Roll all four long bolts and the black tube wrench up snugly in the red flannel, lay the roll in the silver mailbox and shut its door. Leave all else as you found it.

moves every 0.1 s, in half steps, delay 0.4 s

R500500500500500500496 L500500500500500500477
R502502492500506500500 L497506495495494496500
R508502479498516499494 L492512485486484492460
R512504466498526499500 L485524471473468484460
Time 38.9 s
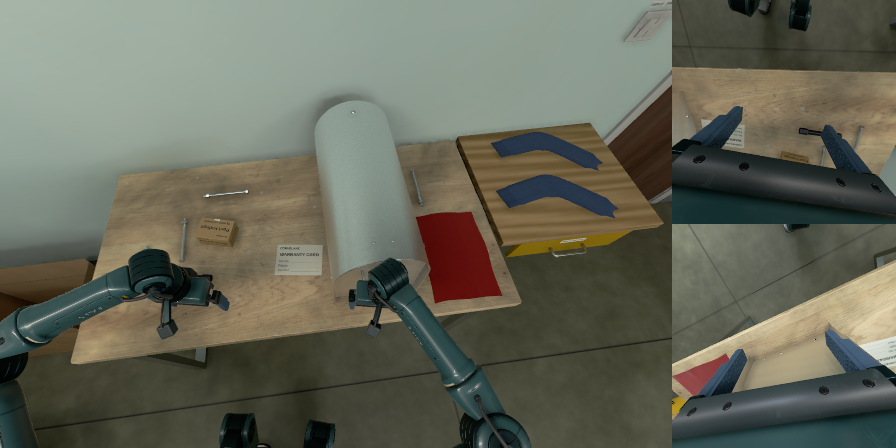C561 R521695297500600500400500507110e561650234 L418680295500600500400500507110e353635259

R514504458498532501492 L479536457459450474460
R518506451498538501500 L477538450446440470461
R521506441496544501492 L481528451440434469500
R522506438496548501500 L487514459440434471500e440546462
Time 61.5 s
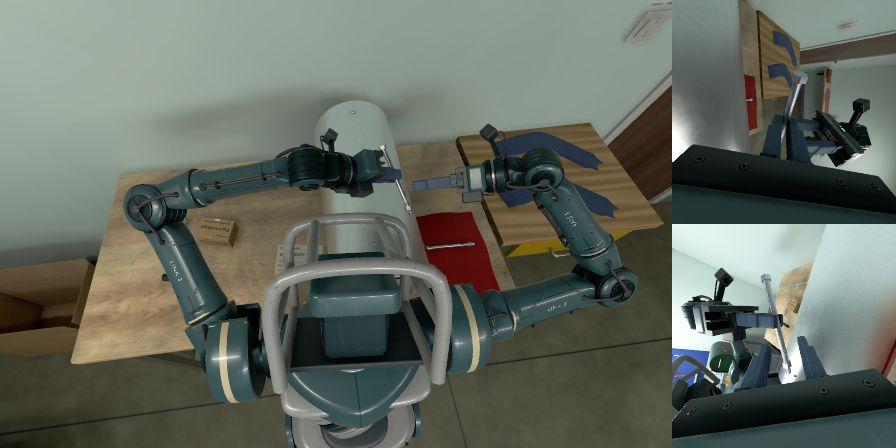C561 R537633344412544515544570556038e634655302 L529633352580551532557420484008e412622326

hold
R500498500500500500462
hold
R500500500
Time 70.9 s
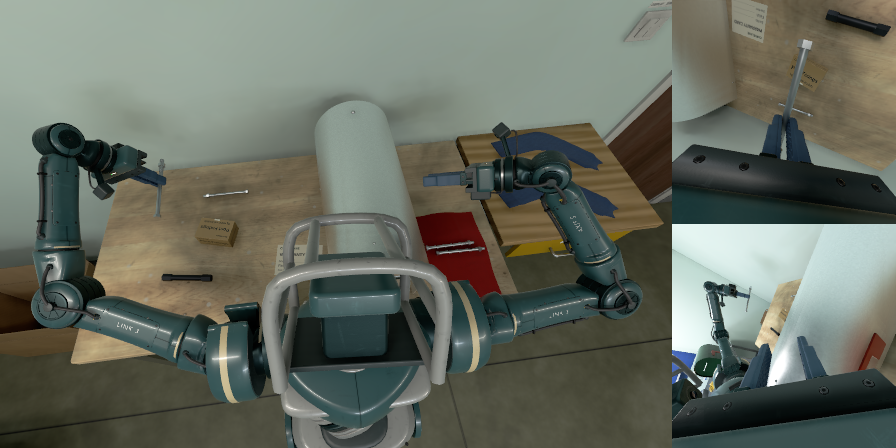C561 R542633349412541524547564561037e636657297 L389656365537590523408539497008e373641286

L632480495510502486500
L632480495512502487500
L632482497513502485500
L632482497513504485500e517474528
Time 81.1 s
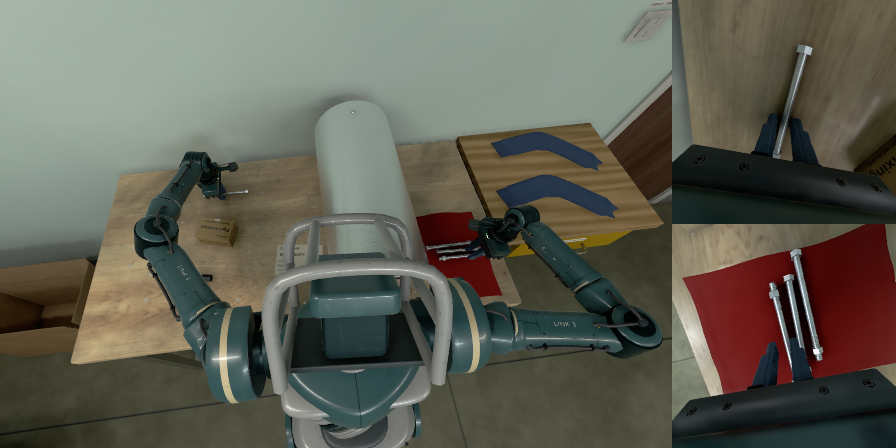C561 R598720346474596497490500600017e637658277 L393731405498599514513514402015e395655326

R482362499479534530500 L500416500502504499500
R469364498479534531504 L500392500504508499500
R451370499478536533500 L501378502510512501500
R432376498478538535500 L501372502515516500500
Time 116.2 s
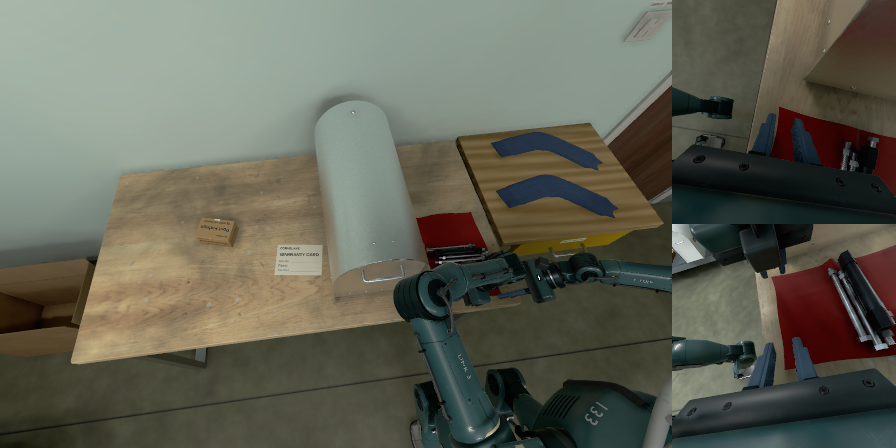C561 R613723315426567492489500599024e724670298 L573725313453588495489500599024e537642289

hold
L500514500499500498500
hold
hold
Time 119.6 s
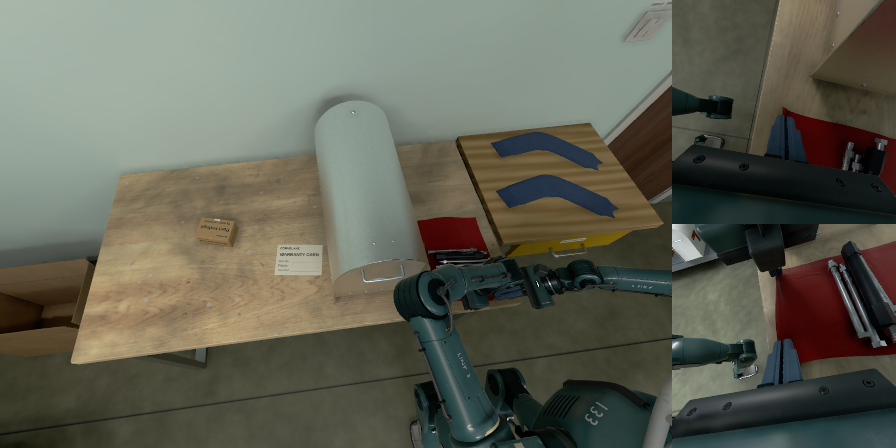C561 R614726311426567492489500599002e725670297 L574728310453588496489499599002e537643289

R504500470 L504500470
hold
R501502498
hold
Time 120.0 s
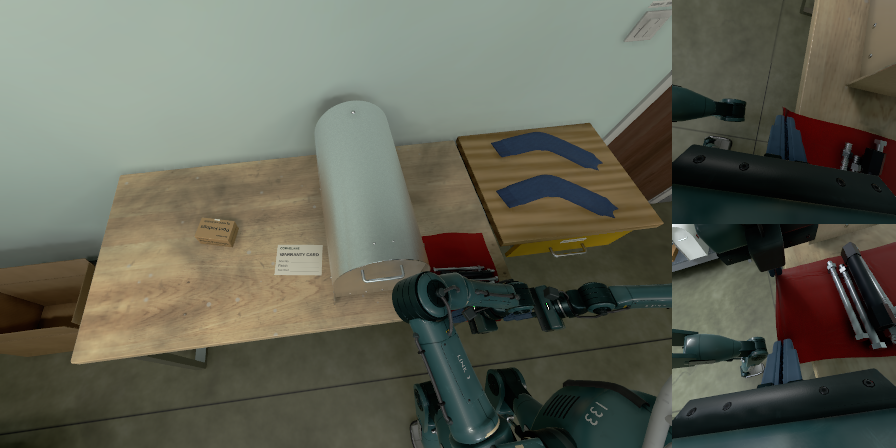C561 R615726296426567493489499599002e729669295 L575727295453588496489499599002e537641288

hold
hold
R498484516 L498484516
R497466534 L496464536
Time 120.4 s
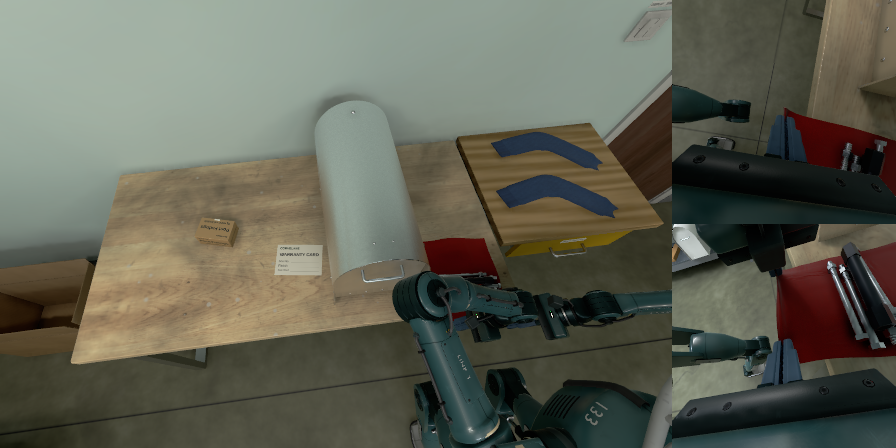C561 R616726292426567492489500599002e730670294 L576727291453588495489500599002e537641288

R496448553 L495442557
R494436567 L491432570
R491436578 L490434580
R491446585 L490446589e509480496
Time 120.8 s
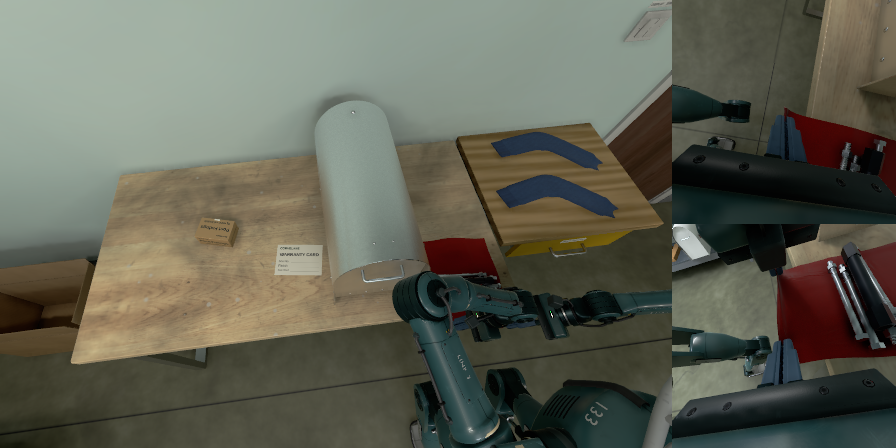C561 R616725293426567492489500599002e729669294 L576726292453588495489500599002e537641288

R491466591 L490466597e521492506
R492486595 L488490601e529512516
R491514591 L490520595e531528521
R493536583 L490540587e533538524
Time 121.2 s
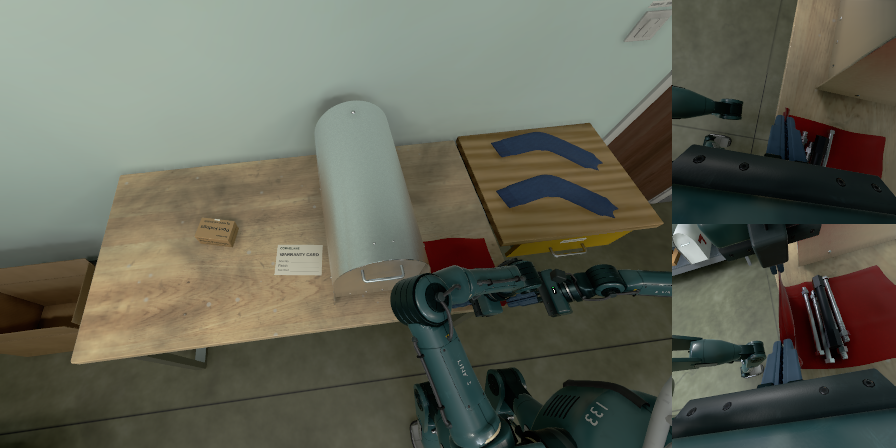C561 R614713307426567492489500599002e728664296 L574713306453588495489500599002e535636286

R496552559 L493556560e524542519
R499558535 L495562534e517540515
R501554511 L497558510e506532508
R501542496 L501546496e501524504
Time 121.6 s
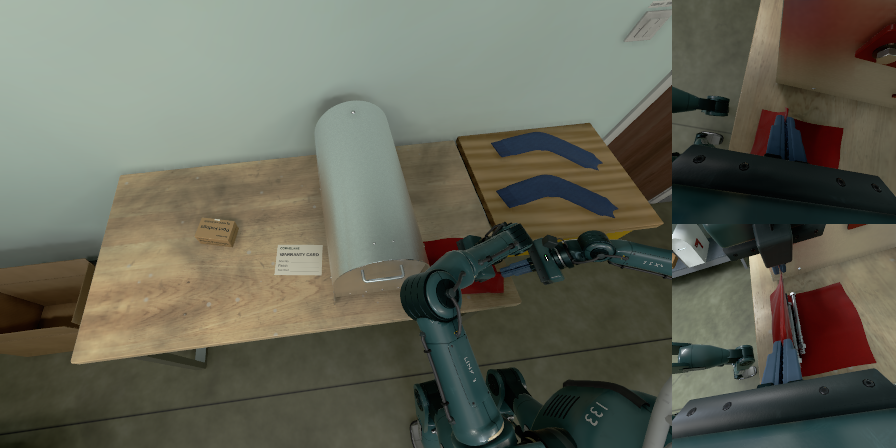C561 R612709326426567492489500599002e722665301 L572710327453588494489501599002e541637288

R502522494 L500526492e498512501
R501508496 L499510496500500500500e498502499
hold
hold
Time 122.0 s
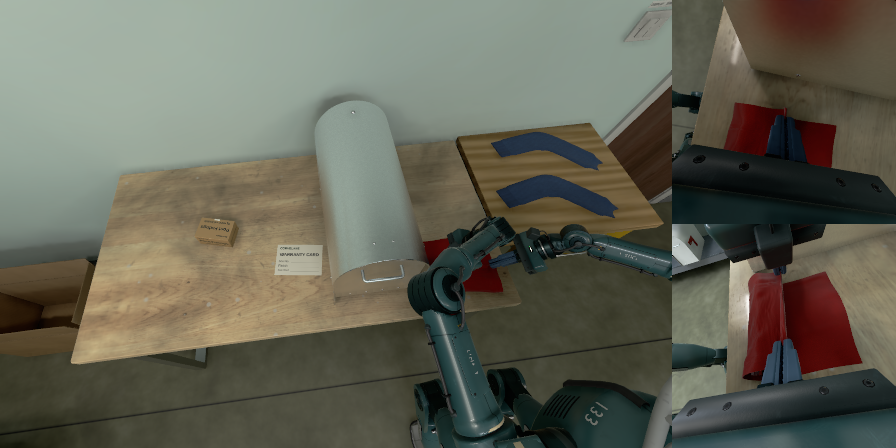C561 R611720335426567492489500599002e717671303 L571722335453588495489500599002e545645292

R500500506500500500512 L500500506500500500512
R501502513 L499502512
R500512516 L498510516
R497516518 L499516518
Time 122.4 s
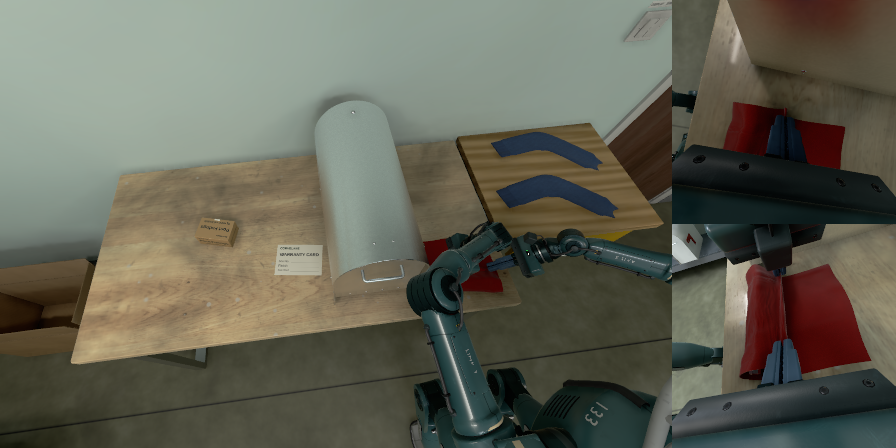C561 R611723334426567492489500599002e717672303 L571725334453588495489500599002e545647292

R498498522 L498504522
R498474531500500500514 L496480528
R496448538 L498450529
R494440550500500500514 L497436532500500500518
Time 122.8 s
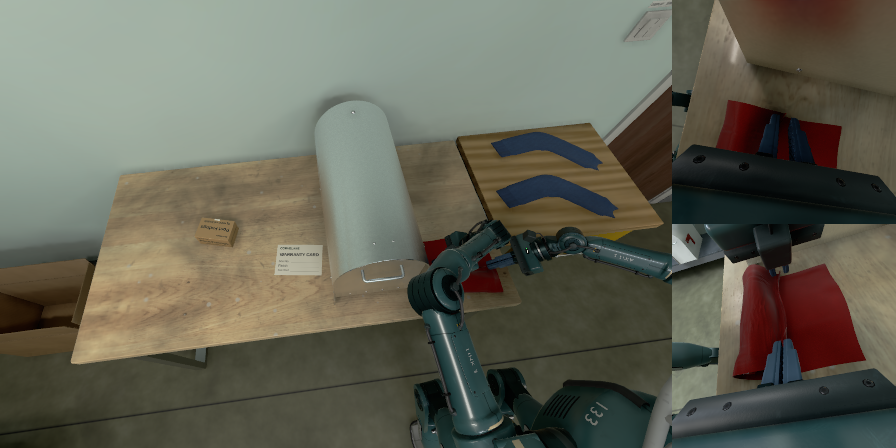C561 R611724336426567492489500599002e716673303 L571726336453588495489500599014e546648293

R492462574 L495456557
R490496595500500500511 L491486583500500500518
R491512585 L491506578
R493508560 L493508556
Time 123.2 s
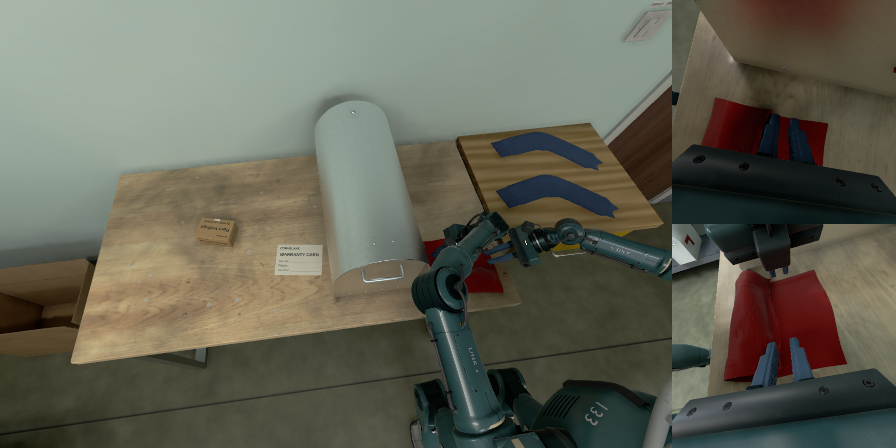C561 R611719342426567492489500599018e713672305 L570722342453588494489500599014e548648293

R498504531 L496504528
L499504510502502501500
R499502502 L499502502
hold
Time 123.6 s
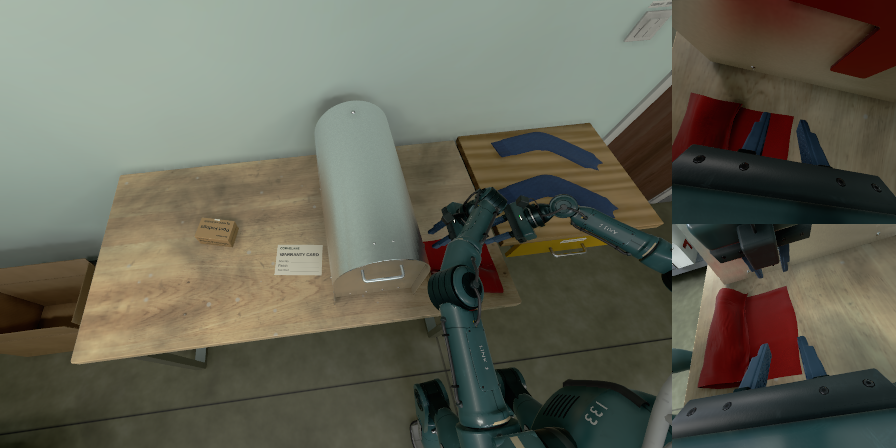C561 R609715359426567491488500599038e702672309 L569717356453588494488501599038e558652295

hold
R502514492500502500493 L501514496500500500492
R502530486500500500486 L502532492500500500486e498504499
R502550484e508516494 L501550490
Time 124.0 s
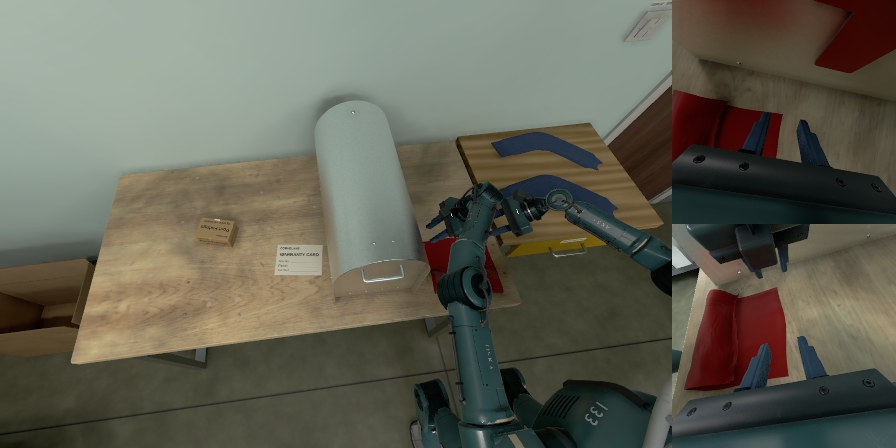C561 R608716363426567492489500599038e698673310 L568717360453588495489500599038e562655296

R502556486500500500500 L502556492
R503548490 L502548494
R501532496 L501530498
R500514500 L500514500
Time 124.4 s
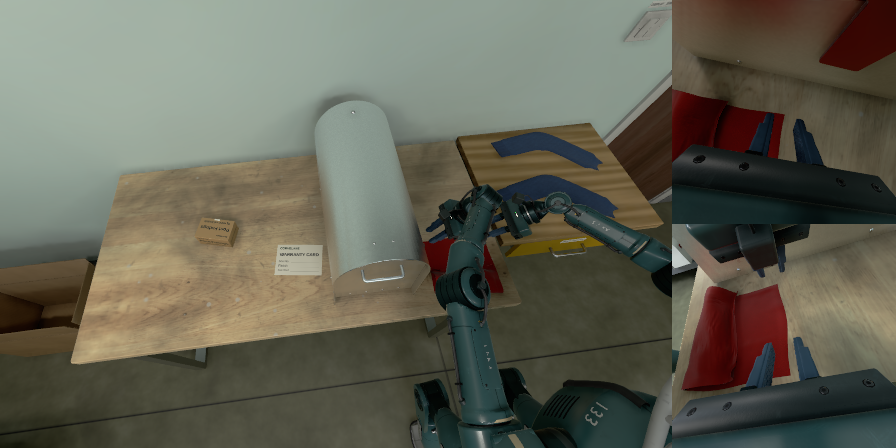C561 R608719362426567492489500599024e699675310 L568721359453588495489500599024e562655296

L500508500
hold
hold
R500510500
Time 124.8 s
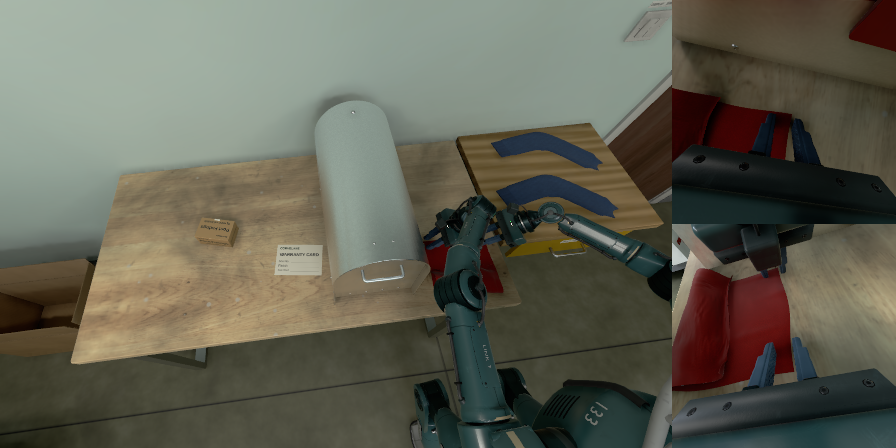C561 R609727360425566492489500599024e699678309 L569730358453588495489500599024e562660296

R501506498499500498488 L500506500500500500488
R500506494 L500506494
R501506490501500498478 L499506489501500498491
R503504488 L499504487501500498494
R503502488 L502502486498500499495
L500502492
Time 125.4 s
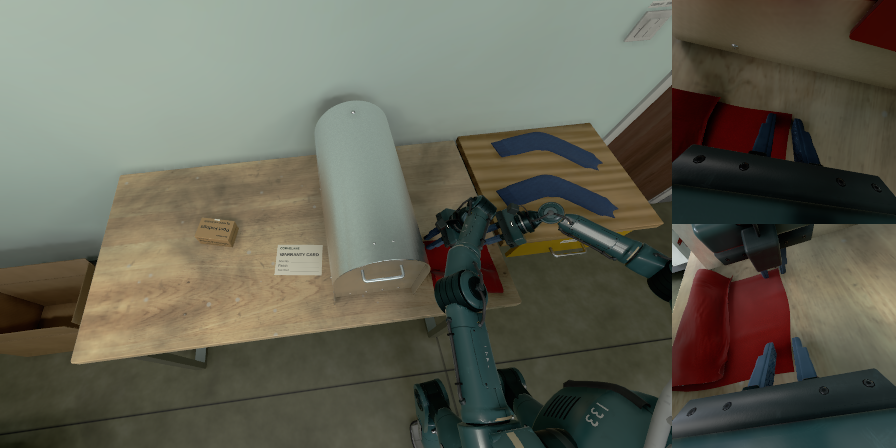C561 R609727360425566492489500599022e699678309 L569730357453588495489500599019e562660296

hold
hold
hold
R500494500 L501494498
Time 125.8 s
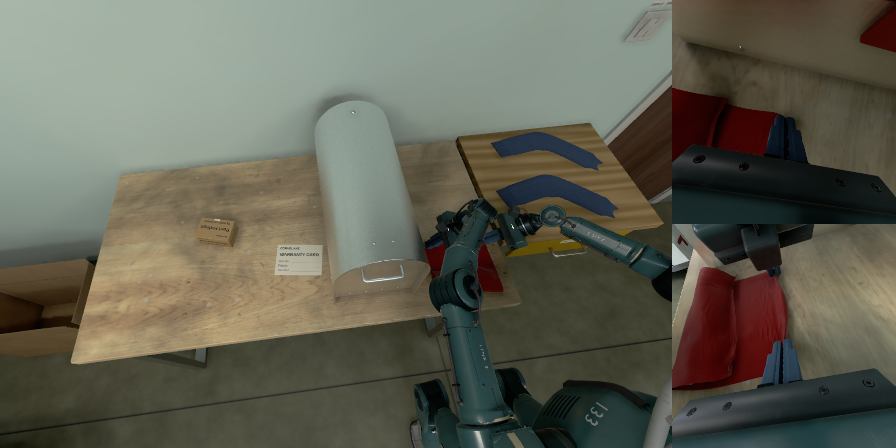C561 R609727357426566492489500599002e702678308 L569730355453588495490500599003e559658296

R500486500 L501486498
R500486500 L500486500
hold
hold
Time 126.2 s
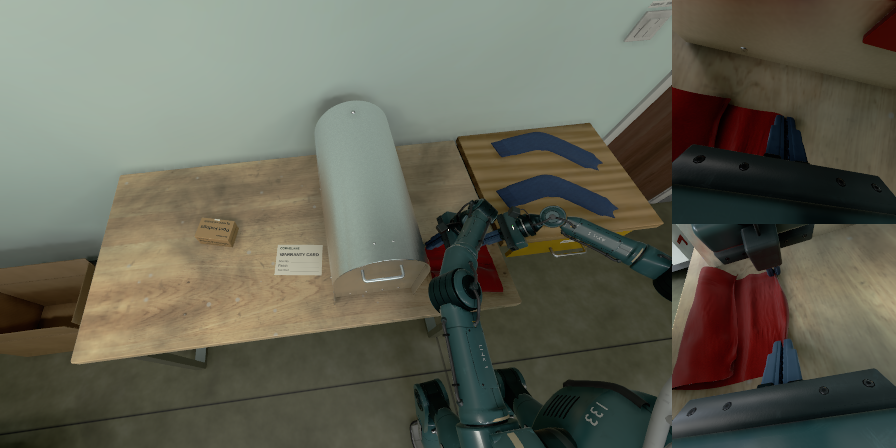C561 R609727357426566492489500599002e702678308 L569730355453588495489500599003e559658296

hold
R500486485 L501488488
R502472469 L501476473
R506452450 L504462457
R508442436 L505456445
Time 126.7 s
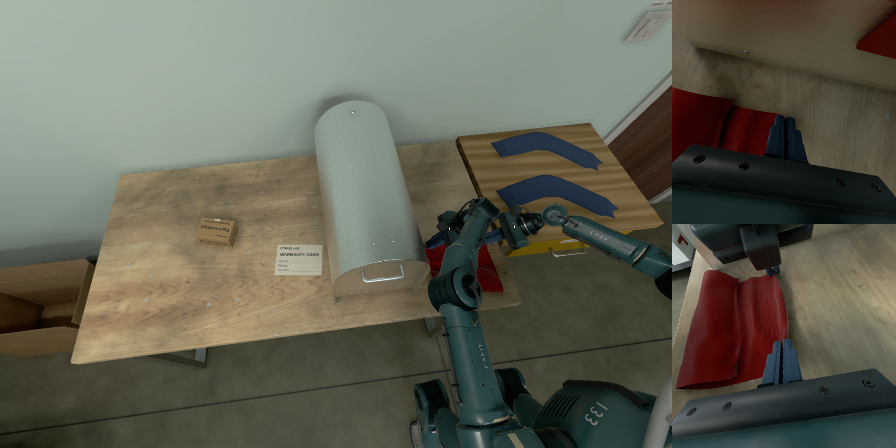C561 R609726357426567492489500599002e702677308 L569728355453588495489500599003e558657296

R508442427 L507454438e457446482
R507450423 L508456434
R507462415 L508466427
R508478411 L506478425
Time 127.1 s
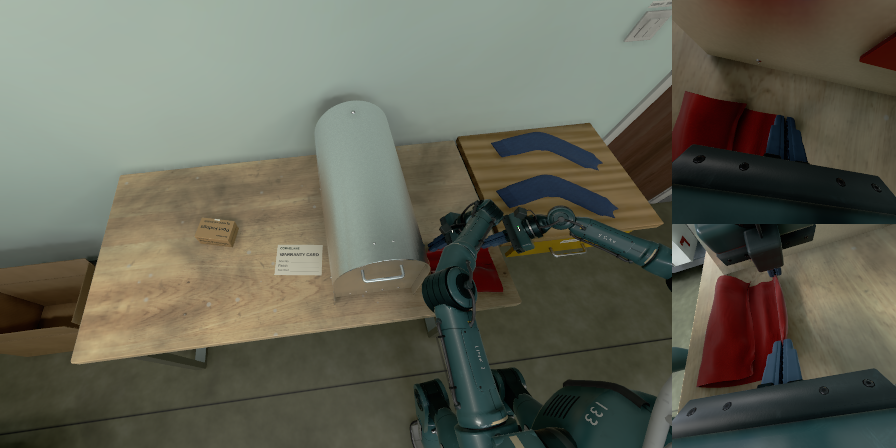C561 R610720351426567492489500599002e708673307 L570723350453588495490500599003e553651295

R508502413 L506494425
R508524419e531494480 L508508427e479486488
R508542436e518504486 L507524440e486492492
R506550456e511514491 L505534452
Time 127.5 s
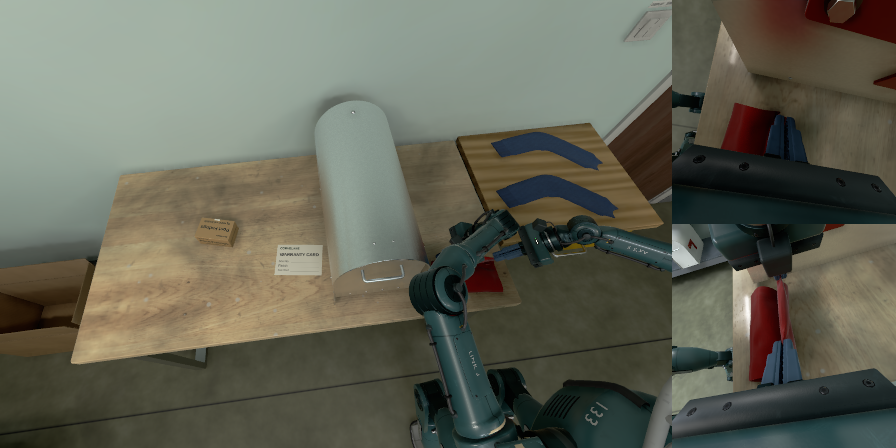C561 R611709334426567493490500599002e718666303 L571714336453588495490500599003e544641291

R502550480e501518498 L502536471
R501540498 L501534490
R500524506 L501522498
hold
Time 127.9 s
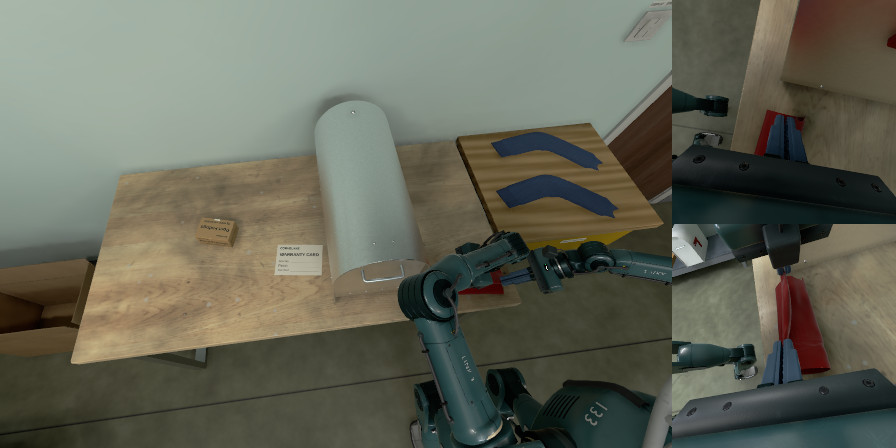C561 R613713318426567493490500599002e725665298 L573715321454588496490500599003e538638288

R500500500
hold
R500500500500500500512 L500500500500500500511
R502500494 L501500496
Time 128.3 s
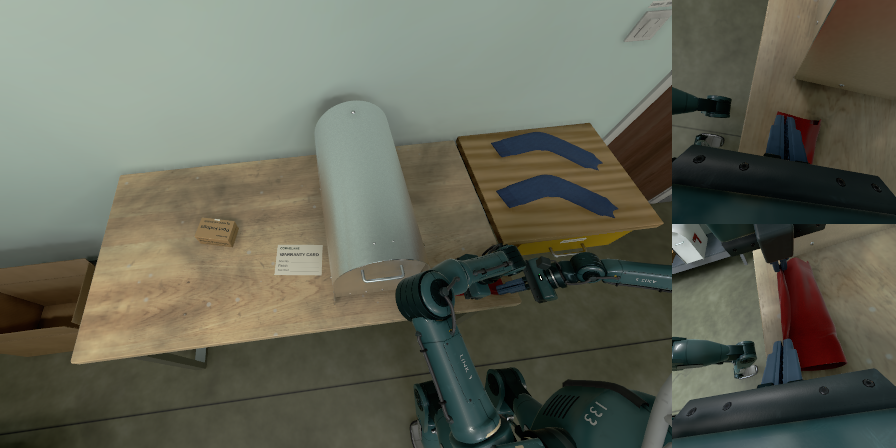C561 R614722315426567492489500599002e725668298 L573722317454588495490500599003e538641289

R501502488 L501502490
R500510484 L500510484
R502514480 L502516480
R503494474 L503496474
